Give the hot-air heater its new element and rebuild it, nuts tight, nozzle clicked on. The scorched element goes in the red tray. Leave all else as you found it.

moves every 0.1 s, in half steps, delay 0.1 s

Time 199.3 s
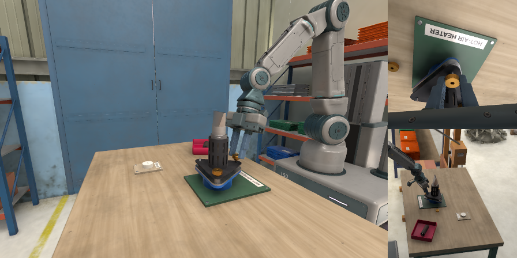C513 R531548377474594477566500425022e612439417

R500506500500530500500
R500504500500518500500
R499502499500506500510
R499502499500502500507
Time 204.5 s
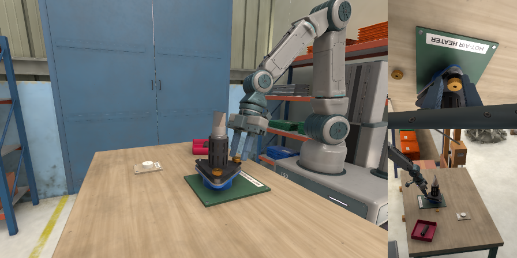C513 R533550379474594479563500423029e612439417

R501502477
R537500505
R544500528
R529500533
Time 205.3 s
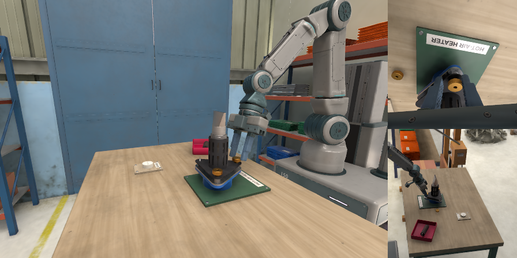C513 R532550379474594479563500423030e612439417

R501502477
R524500494
R525498510
R518500514
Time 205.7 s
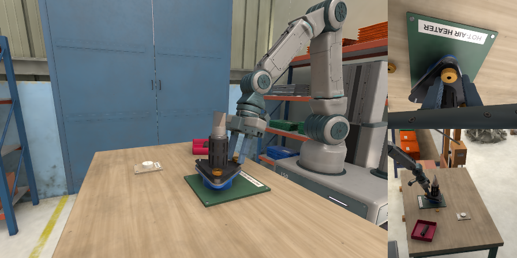C513 R530550375473594479563501422030e611439416

R506500513500500497482
hold
hold
R501498501
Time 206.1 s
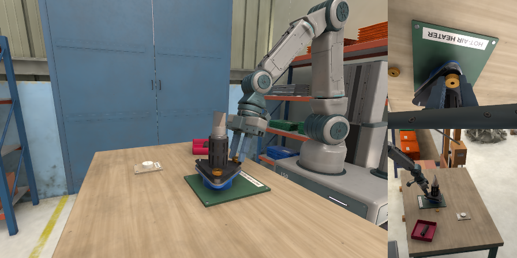C513 R532550378473594479563500422022e611439416

R501498501500504500500
R501498501500518500500
R501498501500532500500
R501498501500540500500
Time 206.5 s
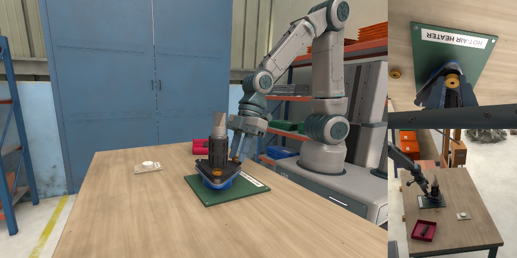C513 R532550378472594481557500418022e611439416

R501498501500542500500
R501498501500544500500
R501498501500542500500
R501498499500528500500
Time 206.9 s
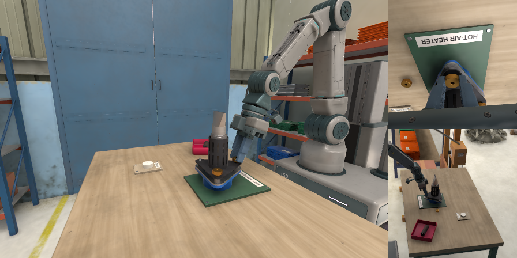C513 R532550378467594490533501405022e612439415

hold
hold
hold
R500500500500500500500
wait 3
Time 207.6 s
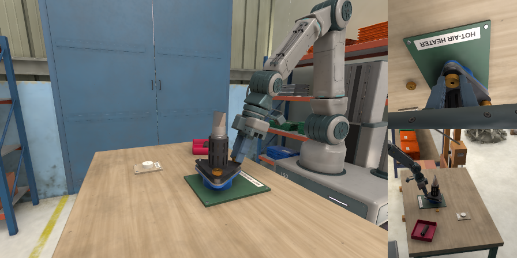C513 R531550378467594492526501403022e612439414

R500500500500500500515
hold
hold
hold
R501492501500502497500
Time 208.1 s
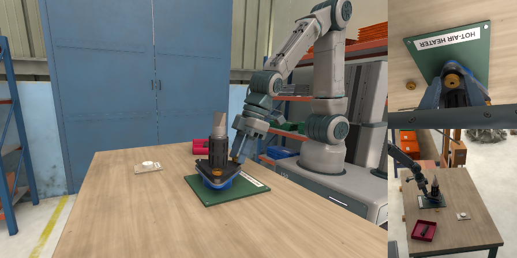C513 R532550378467594492526501403037e612439414

R504474502500510492500
R506460513504514483500
R502458538506520471500
R495470563505526458500
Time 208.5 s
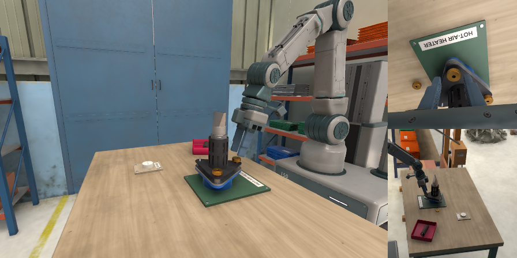C513 R532543381478597497517501401037e613439415

R487490576503530452500
R479508575501530450500
R465522566500530449500
R449530551497532449513
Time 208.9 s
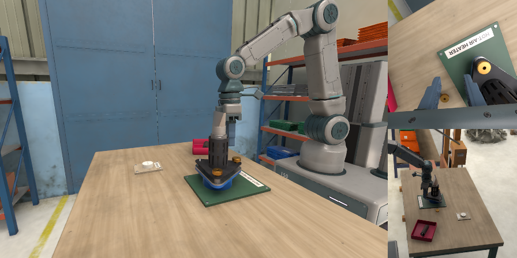C513 R529542395508600499497500400037e602441415

R433536530494532452500
R424542514491530454500
R422552503491524460500
R431554500493518471500
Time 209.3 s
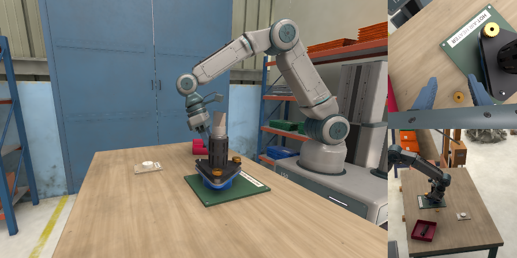C513 R515551401541590489475500403050e573455416

R456548499496510487500
R480534499
R494518500
hold
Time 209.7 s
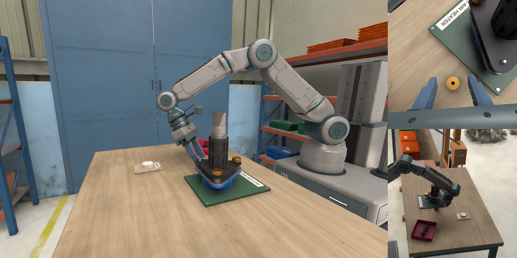C513 R507560401549586484468500405050e556469417

R500500500500500500500
hold
hold
R501510501
R501522501
